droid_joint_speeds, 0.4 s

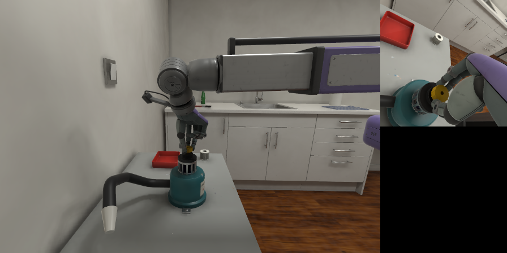R joints -13 88 168 -31 -103 114, 671 50 168, 1 5 -100, -24 -97 -5, 22, tips 15 29 121, 23 66 123, 6 65 122, -8 30 73, -17 31 64. Torso joints 699. Base. Camera 549 565 361, 21 -95 -23, -98 -22 1

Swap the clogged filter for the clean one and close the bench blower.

[0.08, -0.01, -0.199, 0.05, 1.19, -1.82, 0.92, 0.000, 0.004, -0.002, 0.000, 0.000, 0.000, 0.000, 0.000, 0.000, 0.001, -0.003, -0.011, 0.001, -0.001, -0.009, 0.000, 0.000, 0.000, 0.000]
